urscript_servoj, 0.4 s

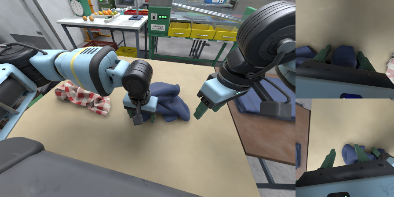R joints 135 36 -82 118 -76 98 -132, 429 -125 124, 0 0 -100, -58 82 0, 60. L joints 127 30 -93 119 91 -87 87, 424 88 12, 0 0 -100, 2 100 0, 84. Torso joints 288. Base. Camera 225 17 384, 63 14 -77, 22 -98 0
servoj([2.3622, 0.6237, -1.4336, 2.0528, -1.3231, 1.7174, -2.2998]) # right
rq_move(117) # right
servoj([2.2204, 0.5278, -1.6300, 2.0732, 1.5898, -1.5208, 1.5252]) # left
rq_move(61) # left
set_torso([0.288])
set_base([0.000, 0.000, 0.0000])

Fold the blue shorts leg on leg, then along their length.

servoj([2.2215, 0.5259, -1.6312, 2.0729, 1.5891, -1.5225, 1.5272]) # left
rq_move(153) # left
set_base([0.000, 0.000, -0.0001])
